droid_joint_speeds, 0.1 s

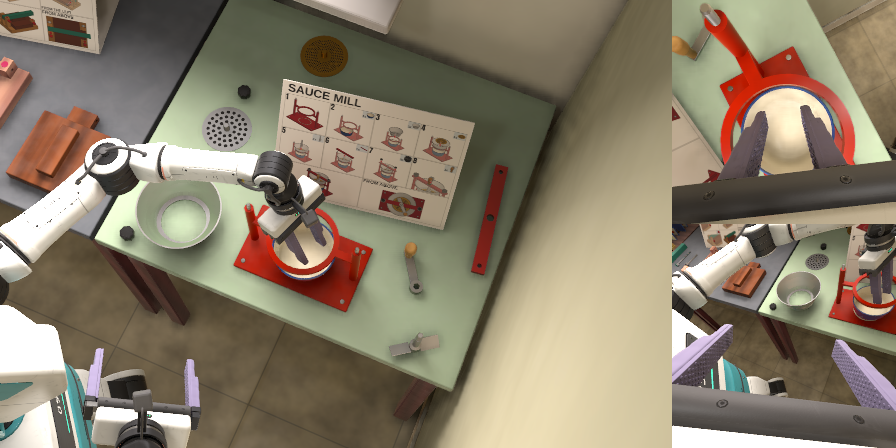R joints 87 21 -25 116 -73 101 41, 306 -4 395, 7 74 -67, 89 -35 -30, 128. L joints 87 33 -76 61 -87 82 -33, 638 195 104, 17 -30 -94, -87 -49 0, 43. Torso joints 305. Base. Camera 487 -313 1651, 13 33 -94, 95 -31 2

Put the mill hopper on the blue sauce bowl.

[0.00, 0.00, 0.00, 0.00, 0.00, 0.00, 0.00, 0.00, 0.28, 0.03, 0.04, 0.04, 0.05, 0.34, 0.13, 0.62, 0.000, 0.000, 0.000, 0.00]
